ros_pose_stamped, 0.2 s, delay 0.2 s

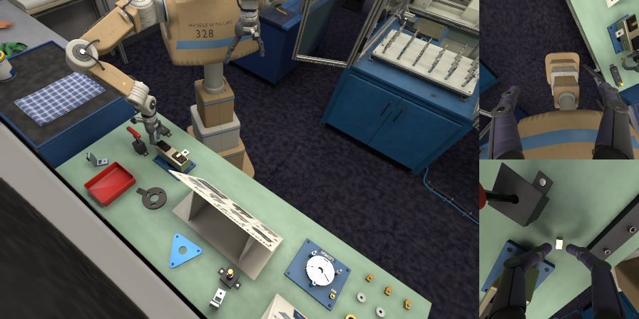R 252 -369 35, 0 0 -100, -90 44 0, 23, tips 0 -20 146, 0 19 146. L 281 38 416, 0 0 -100, 0 -100 0, 126, tips 0 75 146, 0 -74 147. Base. Camera 1091 -347 1004, -51 26 -82, 37 93 6
right_pose: {position: {x: 0.2516, y: -0.3692, z: 0.0353}, orientation: {x: -0.528, y: 0.849, z: 0.000, w: 0.001}}
right_gripper: {position: 0.0227}
right_thumb: {thumb_x: 0.0000, thumb_y: -0.0204, thumb_z: 0.1462}
right_index: {index_x: 0.0000, index_y: 0.0190, index_z: 0.1460}
left_pose: {position: {x: 0.2808, y: 0.0384, z: 0.4160}, orientation: {x: -1.000, y: 0.000, z: 0.001, w: 0.001}}
left_gripper: {position: 0.1261}
left_thumb: {thumb_x: 0.0000, thumb_y: 0.0746, thumb_z: 0.1460}
left_index: {index_x: 0.0000, index_y: -0.0741, index_z: 0.1465}
base: {forward: 0.0000, left: 0.0000, turn_left: 0.000}

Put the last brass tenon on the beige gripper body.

right_pose: {position: {x: 0.2515, y: -0.3695, z: 0.0198}, orientation: {x: -0.530, y: 0.848, z: -0.001, w: 0.002}}
right_gripper: {position: 0.0113}
right_thumb: {thumb_x: 0.0000, thumb_y: -0.0129, thumb_z: 0.1462}
right_index: {index_x: 0.0000, index_y: 0.0149, index_z: 0.1470}
left_pose: {position: {x: 0.2810, y: 0.0385, z: 0.4159}, orientation: {x: -1.000, y: 0.000, z: 0.001, w: 0.001}}
base: {forward: -0.0002, left: 0.0000, turn_left: 0.000}
